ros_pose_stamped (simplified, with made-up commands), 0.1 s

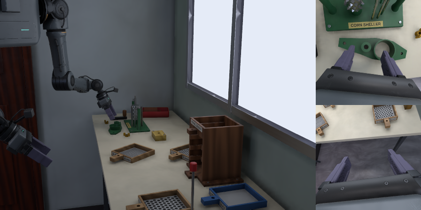R 503 -148 990, 39 63 -67, 85 -52 0, 94. L -1 638 872, 34 27 -90, 61 -79 -1, 67. Base. Camera 1436 -737 1408, -61 76 -23, 78 62 0
right_pose: {position: {x: 0.5029, y: -0.1477, z: 0.9903}, orientation: {x: -0.797, y: -0.449, z: -0.353, w: 0.196}}
right_gripper: {position: 0.0940}
left_pose: {position: {x: -0.0006, y: 0.6376, z: 0.8724}, orientation: {x: -0.922, y: -0.316, z: -0.211, w: 0.076}}
left_gripper: {position: 0.0667}
base: {forward: 0.0000, left: 0.0000, turn_left: 0.000}

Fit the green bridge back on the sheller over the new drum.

right_pose: {position: {x: 0.5030, y: -0.1477, z: 0.9903}, orientation: {x: -0.797, y: -0.449, z: -0.353, w: 0.196}}
left_pose: {position: {x: 0.0020, y: 0.6361, z: 0.8655}, orientation: {x: -0.925, y: -0.313, z: -0.207, w: 0.068}}
